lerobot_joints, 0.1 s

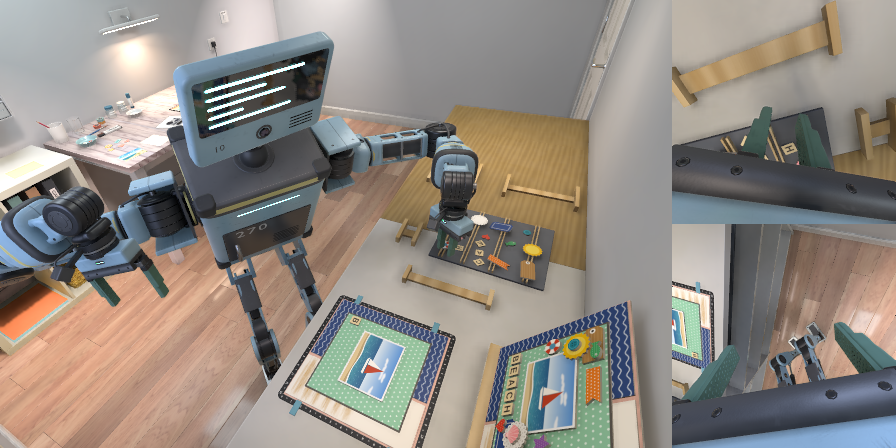R joints 137 89 -63 140 -61 103 -92, 302 -338 246, 22 13 -97, -48 -85 -22, 110. L joints 104 83 -67 121 92 -96 -49, 400 412 90, 0 -1 -100, -100 -6 0, 28. Torso joints 361. Base. Camera 958 -168 819, -71 32 -63, 46 89 -7
{"right_j1.pos": 137.5, "right_j2.pos": 88.6, "right_j3.pos": -63.4, "right_j4.pos": 139.6, "right_j5.pos": -60.9, "right_j6.pos": 103.4, "right_j7.pos": -92.3, "right_grip.pos": 100, "left_j1.pos": 103.7, "left_j2.pos": 82.7, "left_j3.pos": -67.3, "left_j4.pos": 121.3, "left_j5.pos": 91.7, "left_j6.pos": -96.2, "left_j7.pos": -48.6, "left_grip.pos": 26, "t1.pos": 361.4, "forward.pos": 0.0, "left.pos": 0.0, "turn_left.pos": 0.0}

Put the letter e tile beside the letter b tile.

{"right_j1.pos": 137.4, "right_j2.pos": 88.6, "right_j3.pos": -63.5, "right_j4.pos": 139.6, "right_j5.pos": -61.0, "right_j6.pos": 103.5, "right_j7.pos": -92.3, "right_grip.pos": 100, "left_j1.pos": 101.3, "left_j2.pos": 88.7, "left_j3.pos": -67.0, "left_j4.pos": 116.3, "left_j5.pos": 91.2, "left_j6.pos": -93.8, "left_j7.pos": -65.8, "left_grip.pos": 26, "t1.pos": 361.4, "forward.pos": -0.1, "left.pos": -0.1, "turn_left.pos": 0.0}
